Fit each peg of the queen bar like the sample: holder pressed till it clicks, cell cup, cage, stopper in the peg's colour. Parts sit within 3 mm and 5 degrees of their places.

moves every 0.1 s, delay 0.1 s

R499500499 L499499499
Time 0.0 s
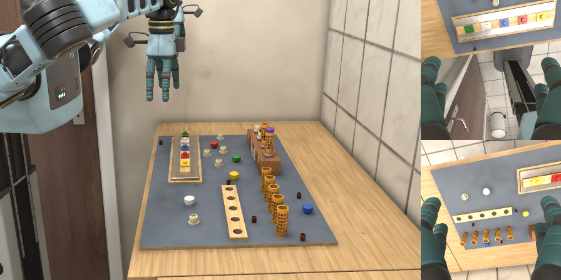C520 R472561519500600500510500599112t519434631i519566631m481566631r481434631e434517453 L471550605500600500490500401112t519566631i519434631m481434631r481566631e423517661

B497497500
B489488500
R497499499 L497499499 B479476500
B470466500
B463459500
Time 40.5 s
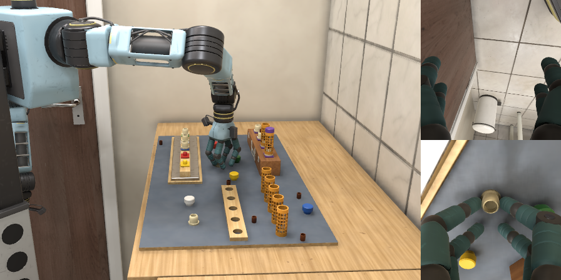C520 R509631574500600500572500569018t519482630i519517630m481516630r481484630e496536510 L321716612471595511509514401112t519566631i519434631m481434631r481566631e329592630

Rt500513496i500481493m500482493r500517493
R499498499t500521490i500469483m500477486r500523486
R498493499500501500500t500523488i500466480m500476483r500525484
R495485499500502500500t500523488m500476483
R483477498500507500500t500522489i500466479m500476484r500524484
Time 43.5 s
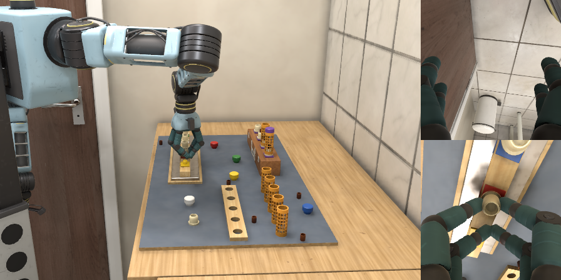C520 R482623571501600501591499541013t519486629i519515630m481505627r481495627e495534503 L321716612471595511509514401112t519566631i519434631m481434631r481566631e329592630

R499498499
hold
hold
Rt500517493i500473486m500482489r500519489
R499499499t500506498i500490497m500493497r500507497
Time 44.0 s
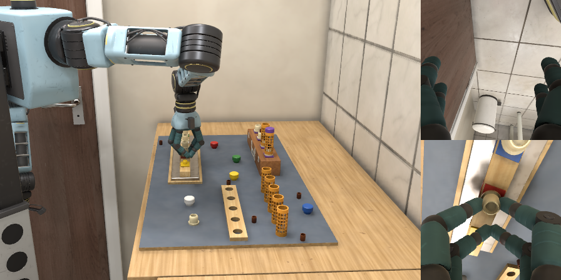C520 R482622571501600500591499541013t519486629i519515630m481505627r481495627e495534503 L321716612471595511509514401112t519566631i519434631m481434631r481566631e329592630

Rt500499500i500501500m500501500r500499500
R500497499t500497500i500503500m500503500r500497500
R500489497t500495500i500504500m500504500r500495500
R500481492t500488501i500511500m500516502r500485502
R501479475i500509500m500517503r500484503
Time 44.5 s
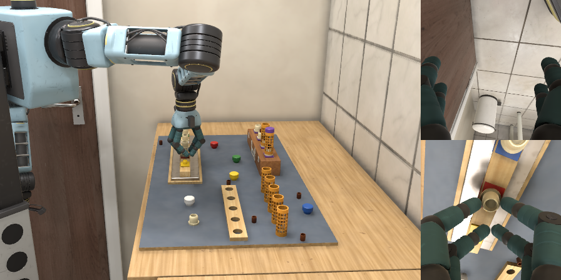C520 R482620571501600500591499541023t519481629i519520630m481509628r481490628e495534502 L321716612471595511509514401112t519566631i519434631m481434631r481566631e329592630

R503483456t500494501i500506500m500515502r500486502
R506492441m500509502r500491502
R506501434500501500500m500505501
R506507431
R506510431e446510439
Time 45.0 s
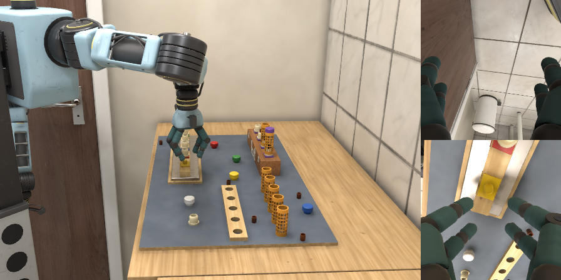C520 R485616550501600501592499540038t519473631i519527631m481526631r481474631e486536480 L321716612471595511509514401112t519566631i519434631m481434631r481566631e329592630

R507510431r500499500
R507510431
R507509430
R506509430e440495470
R506509430e443494477
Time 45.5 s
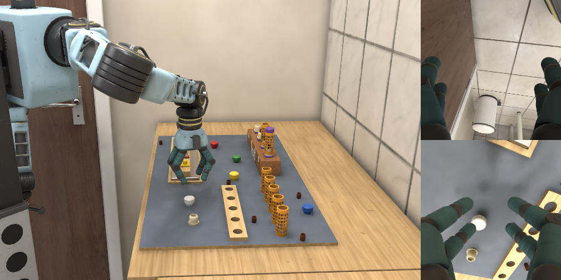C520 R488620521500600502592499540038t519473631i519527631m481527631r481473631e461538456 L321716612471595511509514401112t519566631i519434631m481434631r481566631e329592630

R506509431e451493485
R507509433e458490489
R507509436499500500500e466491493
R505507448e479488497
R503505461e492486500
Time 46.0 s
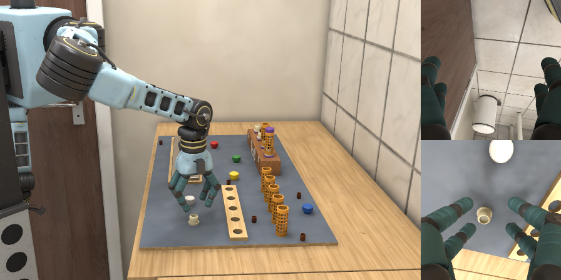C520 R492624492500600502592499540038t519473631i519527631m481527631r481472631e440535449 L321716612471595511509514401112t519566631i519434631m481434631r481566631e329592630

R502502478
hold
R500500498499500500500
hold
hold
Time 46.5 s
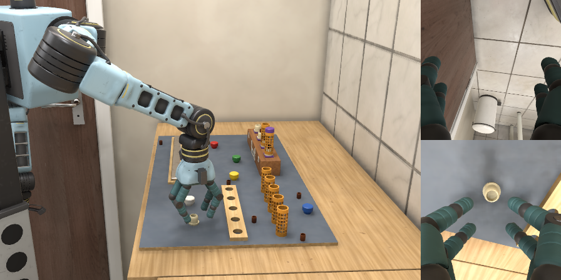C520 R493625485500600501592500540038t519473631i519527631m481527631r481472631e437531448 L321716612471595511509514401112t519566631i519434631m481434631r481566631e329592630

hold
hold
R499500502
hold
hold
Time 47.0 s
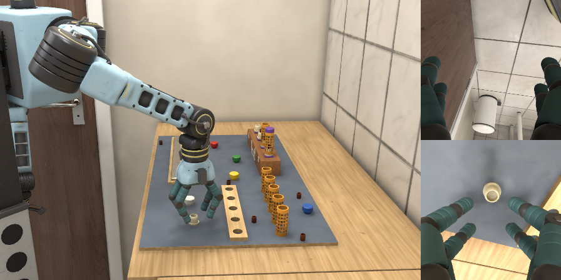C520 R492625485500600500592500540038t519473631i519527631m481527631r481472631e437531448 L321716612471595511509514401112t519566631i519434631m481434631r481566631e329592630

hold
hold
R500510502t500511500i500489500m500488500r500512500
R501518503
R501519503t500510500i500490500r500511500
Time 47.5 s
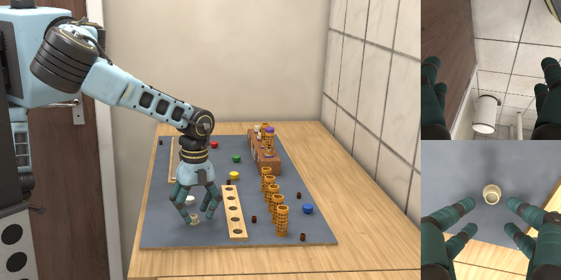C520 R492627485500600500592500540028t519478631i519522631m481522631r481478631e438531448 L321716612471595511509514401112t519566631i519434631m481434631r481566631e329592630

R501512501t500506499i500491498m500490497r500510497
Rt500500501i500501500m500498500r500502500
Rt500508497i500487495m500487495r500513495
Rt500518492i500474488m500476488r500524488
R499499500t500524487i500465480m500469480r500531480
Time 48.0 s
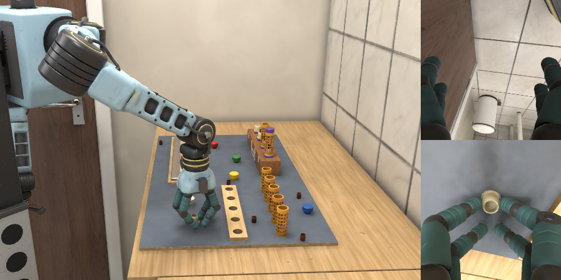C520 R493631486500600500592500540016t519484631i519517630m481511630r481488630e441532449 L321716612471595511509514401112t519566631i519434631m481434631r481566631e329592630

R499491502499500500500t500521489i500469482m500478485r500522485
R499481506t500520491i500470484m500480488r500521488
R497473521t500519492r500520488e496497499
R494471538e504500501
R493476553m500481488r500519488e517505503
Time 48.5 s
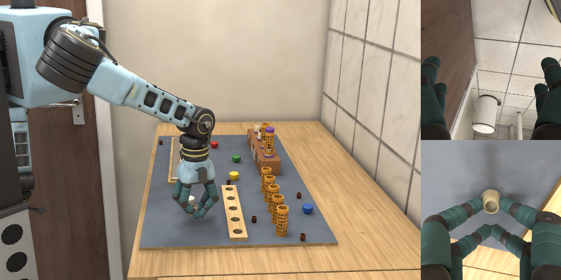C520 R493626488500600500592500540013t519486630i519516630m481505627r481495627e440531449 L321716612471595511509514401112t519566631i519434631m481434631r481566631e329592630

R492483561t500517492i500473486m500483490r500517490
R492488565t500515493i500475488m500485491r500515491
R492490566t500514494i500477490m500486493r500514493
R491490566501500500500m500487493r500513493
R491490566i500477490
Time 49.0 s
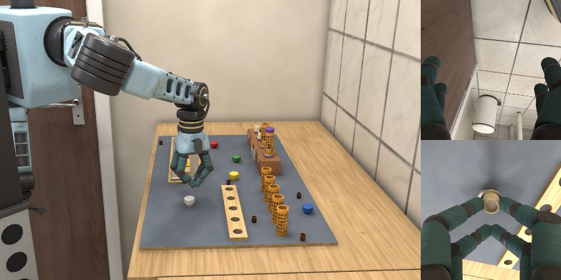C520 R489618516500600499592500540014t519486630i519516630m481505628r481495628e453534452 L321716612471595511509514401112t519566631i519434631m481434631r481566631e329592630

R491490565t500513495i500478491m500488494r500512494
R491490565t500512495i500479491m500489494r500511494
R491491564t500511496i500480491m500490495r500510495
R491493560i500481492m500491496r500509496
R493500547t500510496i500482492m500492496r500508496
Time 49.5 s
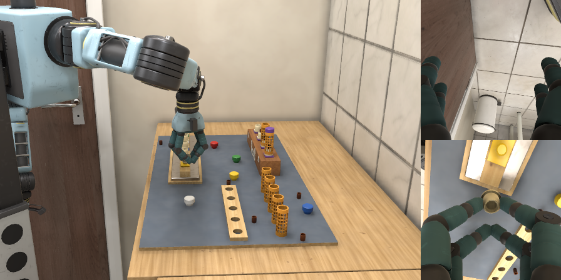C520 R485614544500600499592500540014t519485630i519516631m481506628r481494628e477536469 L321716612471595511509514401112t519566631i519434631m481434631r481566631e329592630

R495506531i500483493m500493496
R497507515t500509497i500484494m500494497r500506497
R498504505t500508497i500485494
hold
Rr500505497
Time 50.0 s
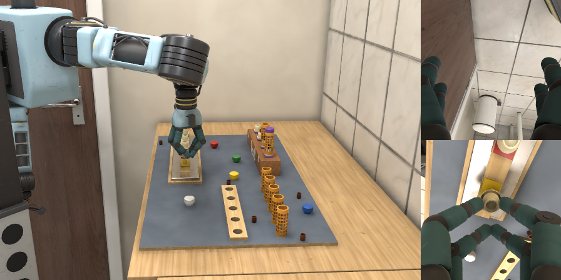C520 R483615555500600499592500540015t519485630i519516631m481506628r481494628e487537482 L321716612471595511509514401112t519566631i519434631m481434631r481566631e329592630

hold
Rt500509497i500484494r500506497
Rt500510497i500483493m500493497r500508497
Rt500511496i500482492m500492496r500509496
R498499498r500508496
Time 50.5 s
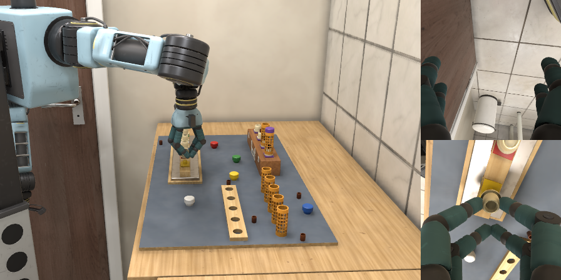C520 R483616555500600500592500540015t519485631i519516631m481506628r481494628e487537482 L321716612471595511509514401112t519566631i519434631m481434631r481566631e329592630

Rt500509497i500485494m500494497r500506497
Rt500508497i500487495m500496498r500504498
Rt500507498i500488496m500497499r500503499
Ri500489496m500498499r500502499
Rt500506498
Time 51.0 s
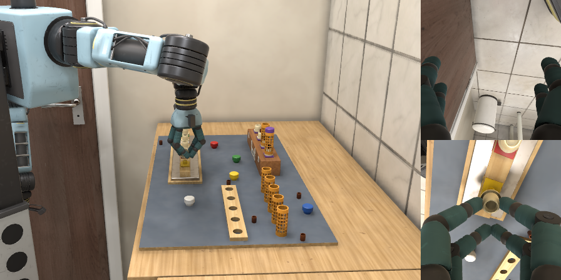C520 R483615554500600500592500540015t519485631i519516631m481506628r481494628e487537482 L321716612471595511509514401112t519566631i519434631m481434631r481566631e329592630

R499502499i500490497m500499500r500501500
R499505499501500500500t500505498i500491497m500499500r500501500
R498508500i500492497m500500501r500499500
R498507500t500504499m500501500
R499506500i500493498
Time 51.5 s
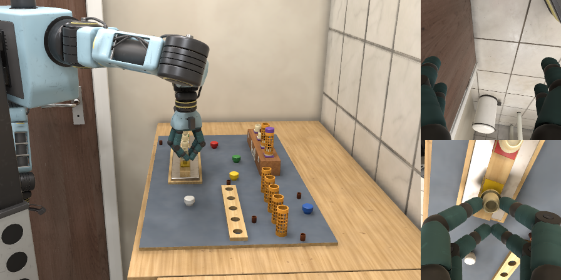C520 R483617554500600500592500540016t519484631i519516631m481507629r481492629e487537482 L321716612471595511509514401112t519566631i519434631m481434631r481566631e329592630

R499507499t500505498i500491497m500499499r500501499
R499509499t500507498i500490497m500497499r500503499
R499512499t500508497i500488495m500496498r500504498
R499515499t500509497i500485494m500493497r500507497
R500518499e505500508
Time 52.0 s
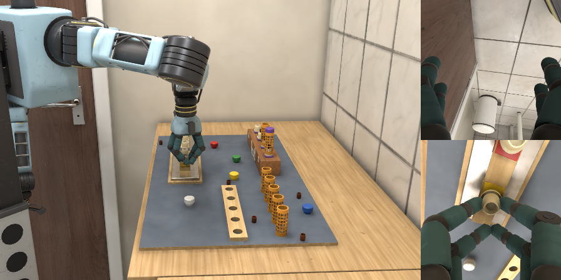C520 R483621554500600501592500540015t519485631i519516631m481507628r481493628e487538483 L321716612471595511509514401112t519566631i519434631m481434631r481566631e329592630

R500517498t500510497i500484494m500492497r500508497e504500508
Rt500511496i500483494m500491496r500509496e503501506
R501507498t500509497i500484495m500493497r500507497
R501500499t500505499i500491498m500499500r500501500
R500497499t500504499i500492498m500501500r500499500
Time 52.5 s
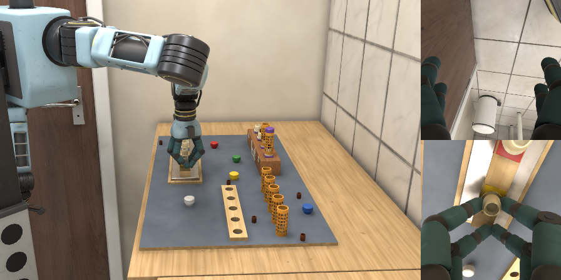C520 R483623554500600502592499540014t518486630i519516630m481506628r481494628e488538484 L321716612471595511509514401112t519566631i519434631m481434631r481566631e329592630

Rt500504499
R500498499499500499500t500505498i500491497m500499499r500501499
Rt500507498i500490497m500497499r500503499
R499499499i500489496m500496498r500504498
Rt500509497i500488496m500495498r500505498
